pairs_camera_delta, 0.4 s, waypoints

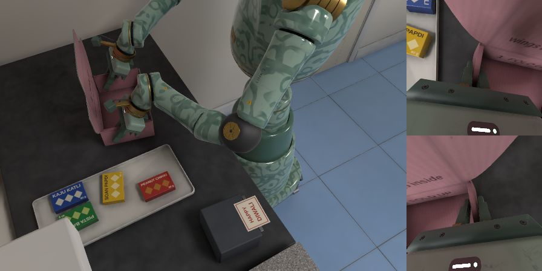R -320 -173 1169, -54 61 57, -28 -78 56, 18. L -256 1 1045, -56 60 56, -28 -78 56, 9. Base. Camera 880, 0 -59 -81

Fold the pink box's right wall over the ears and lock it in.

R: position x=-1 y=+0 z=+0 rotation rx=+0.0 ry=-0.4 rz=+0.2 grip=-10 | L: position x=-1 y=+3 z=+1 rotation rx=+0.1 ry=-0.8 rz=+0.5 grip=-3 | base forward=+0 left=+0 turn_left=+0.0
